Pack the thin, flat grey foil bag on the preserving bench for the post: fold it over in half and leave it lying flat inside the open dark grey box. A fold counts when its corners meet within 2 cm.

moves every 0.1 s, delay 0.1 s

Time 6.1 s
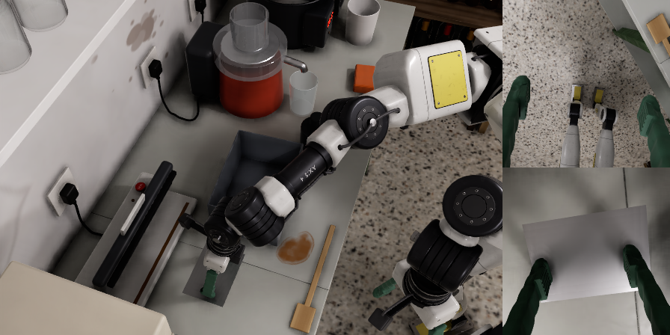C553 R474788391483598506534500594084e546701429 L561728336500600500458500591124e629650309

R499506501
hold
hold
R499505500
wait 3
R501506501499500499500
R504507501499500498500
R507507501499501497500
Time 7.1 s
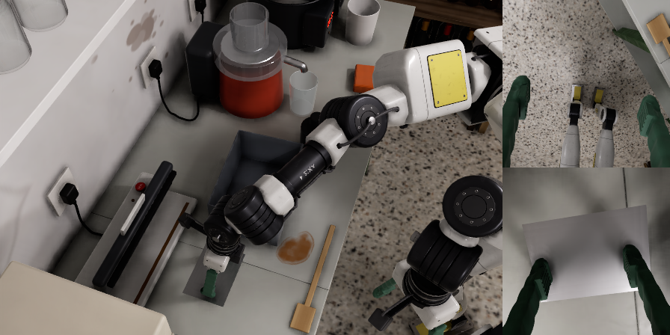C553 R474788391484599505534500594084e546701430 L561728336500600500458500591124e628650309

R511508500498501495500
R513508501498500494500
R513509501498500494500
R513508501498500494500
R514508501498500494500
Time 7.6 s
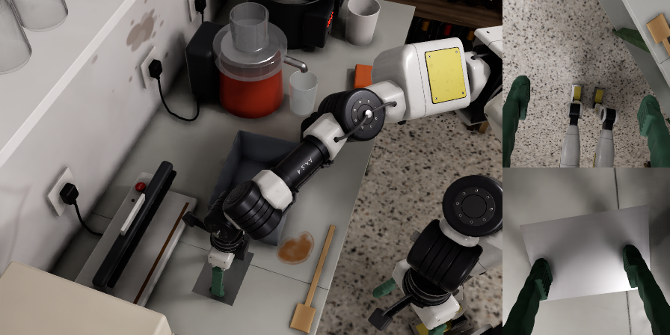C553 R480788392493600503535500594084e545700432 L561728336500600500459500591124e628650309

R512508500498500495500
R509507500498500496500
R505507500499500497500
R502507500
hold
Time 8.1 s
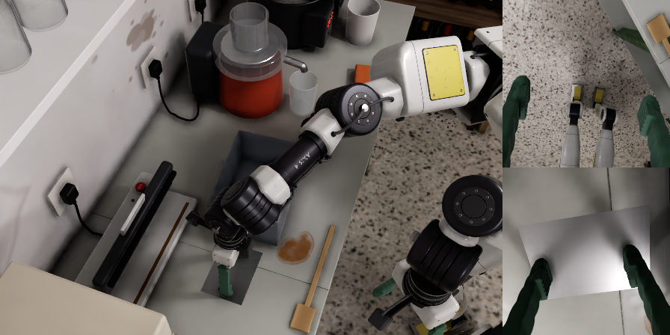C553 R484788392499600500535500594084e544699434 L561728336500600500459500591124e629650309

hold
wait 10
R501508500499500499500
hold
hold
R500508499
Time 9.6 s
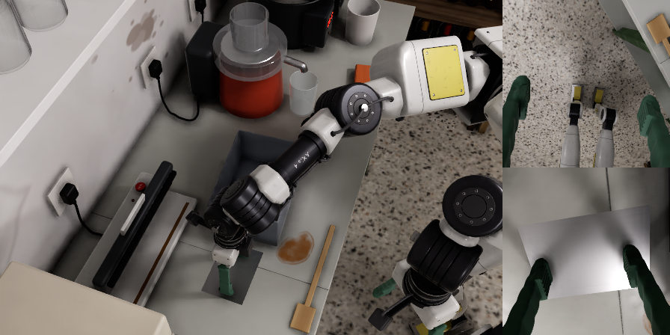C553 R485788392500600500535500594084e544699435 L561728336500600500459500591124e628650309

hold
hold
R500508499500500499497
hold
hold
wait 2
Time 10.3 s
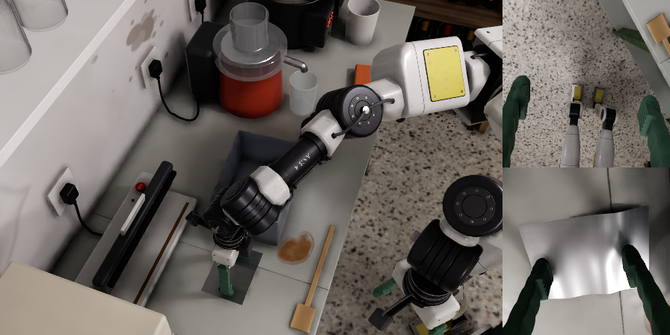C553 R485788392500600500535500594082e544700434 L561728336500600500458500591124e628650309

hold
R500508500500500500493
hold
hold
hold
hold
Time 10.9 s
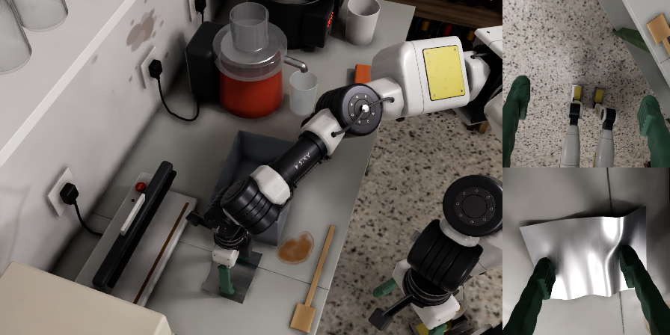C553 R485788392500600500535500594076e544699434 L561728336500600500459500591124e628650309

hold
hold
R499501500
hold
L499501500
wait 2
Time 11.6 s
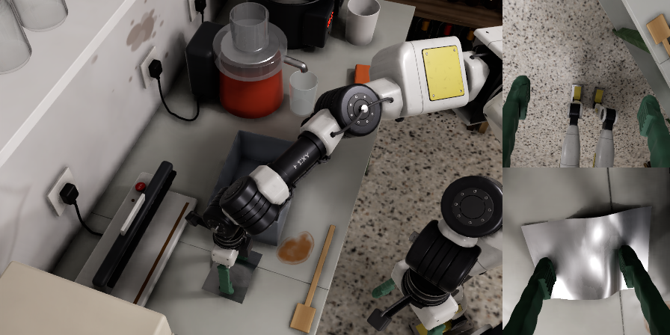C553 R484788392500600500535500594075e544699434 L560728336500600500458500591124e628650309

R500500500
hold
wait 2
R500500500500500500509
hold
hold
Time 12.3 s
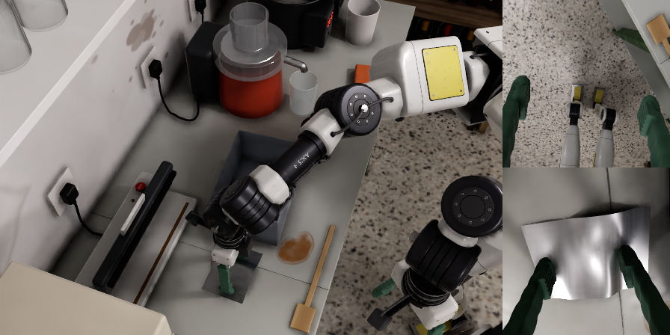C553 R484788392500600500535500594075e544699434 L560728336500600500459500591124e628650309

hold
hold
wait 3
R500502500
R500506500
R500509500
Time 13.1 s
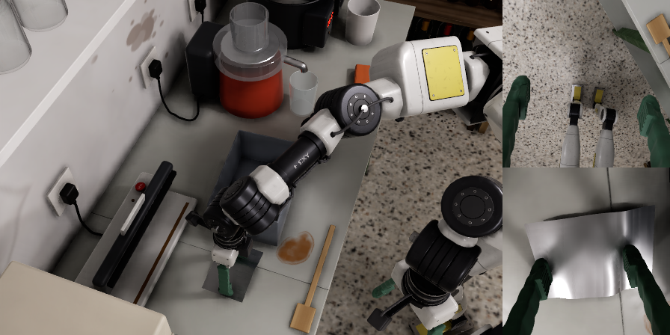C553 R484788392500600500535500594084e544699434 L560728336500600500459500591124e628650309

R500510500
hold
R500509500
hold
R500508500
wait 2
R500508500500500500496
hold
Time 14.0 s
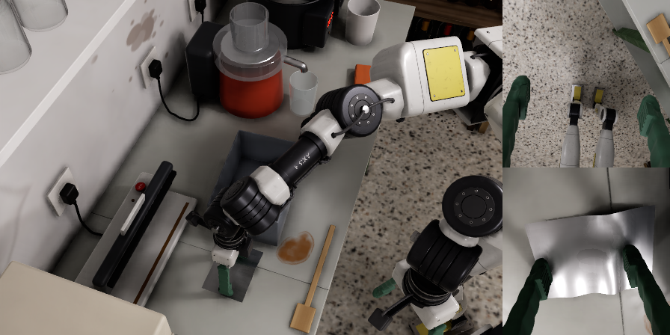C553 R484788392500600500535500594084e544699434 L561728336500600500458500591124e628650309

hold
hold
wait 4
R499508499500500500493
hold
R500508500
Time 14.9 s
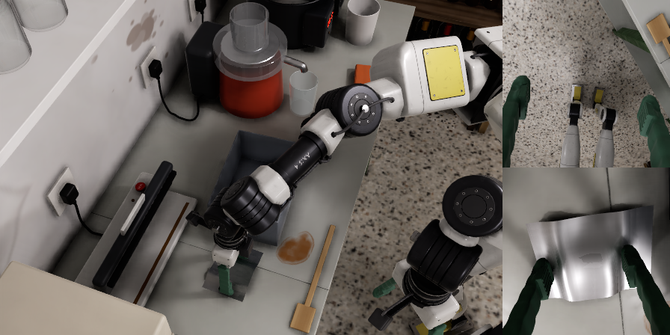C553 R485788392500600500535500594080e544699434 L561728336500600500459500591124e628650309

hold
hold
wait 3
R499508499499500499490
R499508499499500499490
hold
